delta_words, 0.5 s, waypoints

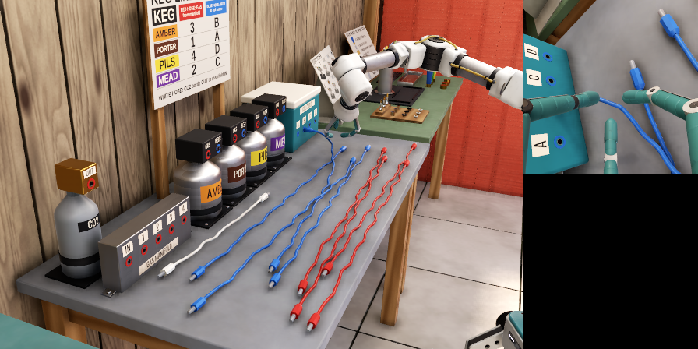R 259 558 1775, -6 70 72, 6 72 -69, 31, tips 0 -21 199, 19 11 200, -19 11 199. Base. Camera 643, 0 37 93, 100 0 0

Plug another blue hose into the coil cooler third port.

R right 8 down 21 near 23 tipnear 4 cw 17 close 1t500499500i500500500m500500500 B500500500
